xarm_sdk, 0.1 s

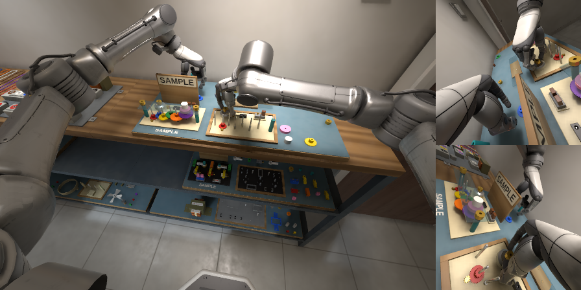R 655 73 910, 0 -1 -100, 79 61 -1, 12, tips 16 31 122, 18 71 124, 7 47 80, -11 43 71. L 771 207 933, 0 0 -100, -26 97 0, 12, tips 15 -31 134, 16 -71 135, 7 -47 80, -11 -43 71. Base. Camera 135 15 1297, 67 11 -74, 16 -99 0
right.set_servo_cartesian([654.8, 72.6, 910.3, -179.6, 0.4, 127.7])
right.set_gripper_position(96)
right.move_thumb(16.5, 31.0, 121.9)
right.move_index(18.0, 71.2, 123.7)
right.move_middle(7.2, 46.7, 80.1)
right.move_ring(-10.7, 43.2, 71.2)
left.set_servo_cartesian([770.6, 207.0, 932.6, -179.9, -0.2, -165.1])
left.set_gripper_position(96)
left.move_thumb(15.3, -31.0, 134.0)
left.move_index(16.2, -70.6, 135.4)
left.move_middle(7.2, -47.3, 80.3)
left.move_ring(-10.5, -43.4, 70.8)
base.move(0.0, 0.0, 0.0)

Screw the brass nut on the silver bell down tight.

right.set_servo_cartesian([655.4, 71.1, 910.7, -179.7, 0.1, 155.0])
right.set_gripper_position(97)
right.move_thumb(16.8, 30.9, 121.8)
right.move_index(17.2, 70.4, 123.5)
right.move_middle(7.1, 46.8, 79.9)
right.move_ring(-10.6, 43.2, 71.3)
left.set_servo_cartesian([770.7, 205.9, 932.8, -179.9, -0.2, -165.1])
left.set_gripper_position(98)
left.move_thumb(15.2, -30.9, 134.0)
left.move_index(16.0, -70.4, 135.3)
left.move_middle(7.1, -47.4, 80.0)
left.move_ring(-10.6, -43.5, 70.7)
